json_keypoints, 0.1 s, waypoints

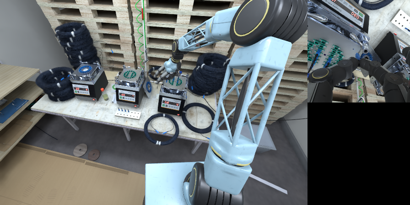R 783 63 380, 20 17 -97, -25 96 11, 0, tips 0 -12 175, 30 94 176, 0 10 178, -30 94 177. Base. Head -2 50. Camera 18 201 989, 65 -2 -76, -4 -100 0
{"arm": {"points": [759.5, 43.3, 495.8, 785.9, 53.6, 378.7, 780.8, 72.8, 381.0], "thumb": [0.0, -12.1, 175.3], "index": [30.3, 94.4, 176.1], "middle": [0.0, 9.6, 177.6], "ring": [-30.3, 94.1, 176.7]}, "base": [0.0, 0.0, 0.000], "head": [-0.036, 0.865]}

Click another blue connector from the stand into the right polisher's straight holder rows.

{"arm": {"points": [804.1, -20.2, 464.8, 833.6, -8.2, 348.6, 828.7, 11.1, 351.1], "thumb": [0.0, -1.6, 170.7], "index": [30.3, 94.0, 176.2], "middle": [0.0, -7.3, 169.6], "ring": [-30.3, 94.0, 176.7]}, "base": [0.0, 0.0, 0.001], "head": [-0.033, 0.862]}
